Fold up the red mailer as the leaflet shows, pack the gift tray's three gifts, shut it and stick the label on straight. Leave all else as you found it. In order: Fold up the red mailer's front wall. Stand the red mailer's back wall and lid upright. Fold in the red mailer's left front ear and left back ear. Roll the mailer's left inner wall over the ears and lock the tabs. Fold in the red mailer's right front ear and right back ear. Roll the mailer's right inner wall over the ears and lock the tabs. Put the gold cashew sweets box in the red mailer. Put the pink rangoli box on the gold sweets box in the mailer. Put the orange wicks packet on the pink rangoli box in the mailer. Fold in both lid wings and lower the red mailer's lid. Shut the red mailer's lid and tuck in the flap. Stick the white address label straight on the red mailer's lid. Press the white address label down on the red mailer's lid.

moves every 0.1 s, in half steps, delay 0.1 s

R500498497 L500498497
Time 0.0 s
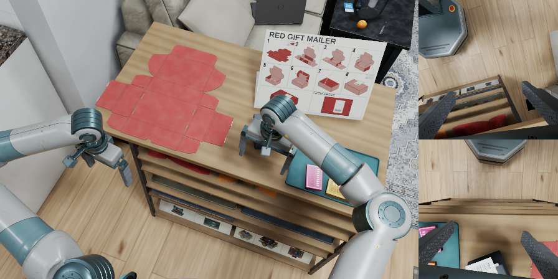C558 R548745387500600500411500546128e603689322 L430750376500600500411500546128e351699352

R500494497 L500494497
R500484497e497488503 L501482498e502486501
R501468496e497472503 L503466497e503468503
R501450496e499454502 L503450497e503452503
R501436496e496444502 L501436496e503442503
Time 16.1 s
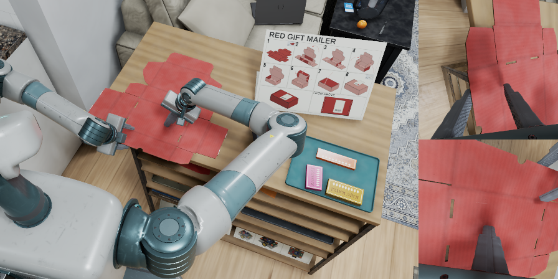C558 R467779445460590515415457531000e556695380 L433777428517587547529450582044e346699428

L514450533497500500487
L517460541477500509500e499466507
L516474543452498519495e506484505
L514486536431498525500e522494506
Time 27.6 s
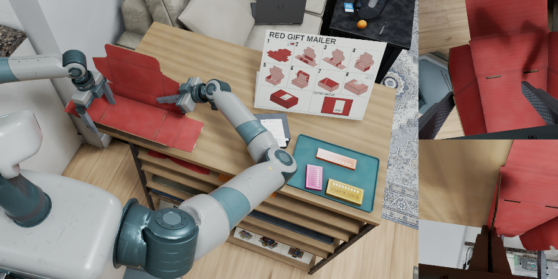C558 R459766463421554528467500406003e553723369 L409774447513599496533500595126e321696420

L422504538497476455500
L412502543496474449500
L411502545498474448500
L419500551499474449500
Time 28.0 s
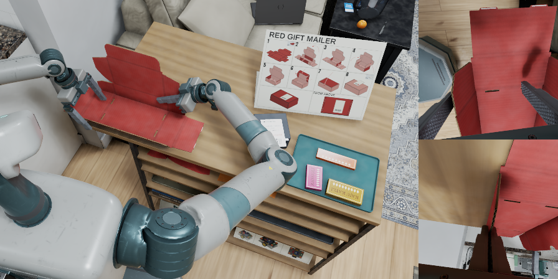C558 R459766463421554528467500406003e553723369 L399775451533594496522496597126e306698410

L456500573500472457500
L498498594499474467500e508524499
L532496591496476478500e540520530
L542494571495480485500e546518535
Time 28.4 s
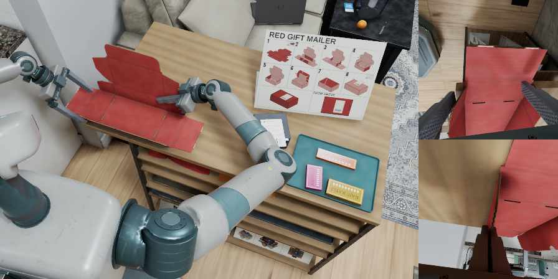C558 R459766463421554528467500406003e553723369 L391775464557582502505494600126e298702402

R501500496 L538494541496494489500
L534496516498510490500
L531498498499522492500
L529498488502528494500
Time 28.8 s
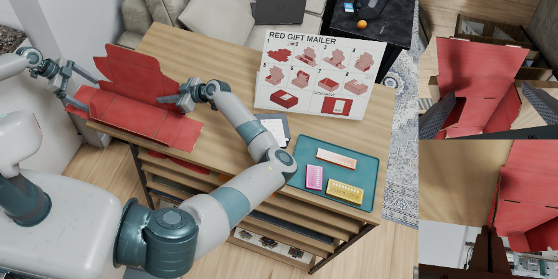C558 R459766463421554528467500406003e553723369 L397775471562578501503497600126e303705405

L521500479505522497500
L513500469507512498489
L510500464507508498500
L511500462505508497475
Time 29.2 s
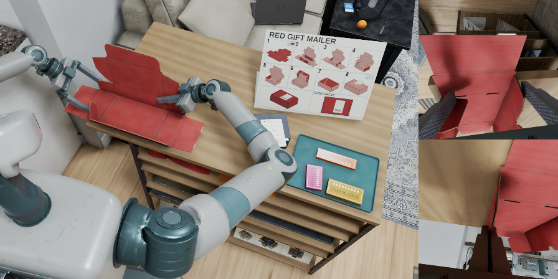C558 R459766463421554528467500406003e553723369 L400775469564577495514494599124e305706406

L520500467503516497500
L532500469501522498490
L545500473500524500500
L552500474500522500496e542508528
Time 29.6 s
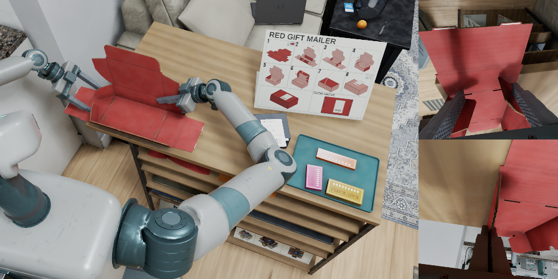C558 R460766463421554527468500405003e553723369 L403775463564576492522492597090e305708406

L558498476500516500500e542506528
L557498478498510499500e537506524
L555496479498506499500
L550498479498504499511
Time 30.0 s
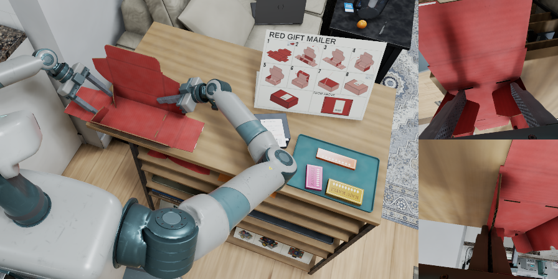C558 R460766463421554527468500405003e553723369 L411775460563576486530492595086e310708409

L537498485
L516498490501502498515
L468496504498502496500
L417496513498502493482
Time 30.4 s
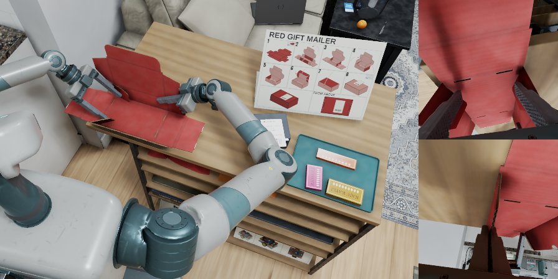C558 R460766463421554527468500405003e553723369 L416775458563576485532492595100e312709410

L378498519495498490500
L362500513494496489516e442498457
L359500510491494489500e446492461
L366500508489494491500
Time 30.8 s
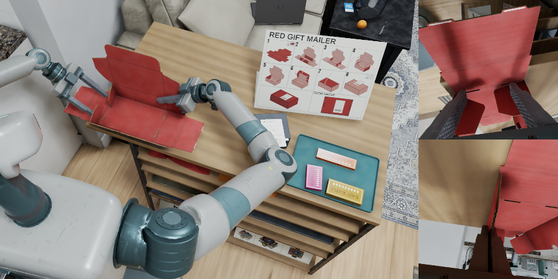C558 R459766463421554527467500405003e553723369 L398775461567572484531493595097e302709403

L403500506
L446500501
hold
hold
